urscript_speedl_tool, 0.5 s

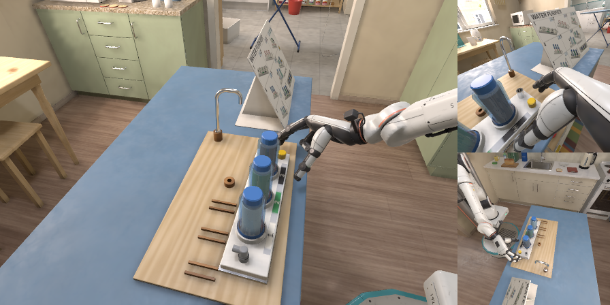R 167 544 598, -66 74 -13, -20 -1 98, 136, tips 21 -14 175, 33 145 178, 8 146 178, -14 57 94, -31 56 84. Base. Camera 606, -1 66 75, 100 2 0

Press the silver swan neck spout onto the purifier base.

speedl(in_tool([0.015, 0.003, -0.018, 0.00, 0.00, 0.00]), a=5)
rq_move(43)
set_thumb([-0.001, 0.036, 0.002])
set_index([0.000, -0.030, 0.001])
set_middle([-0.001, -0.025, 0.001])
set_ring([0.000, 0.000, 0.000])
set_little([0.000, 0.000, 0.000])
set_base([0.000, 0.000, 0.000])
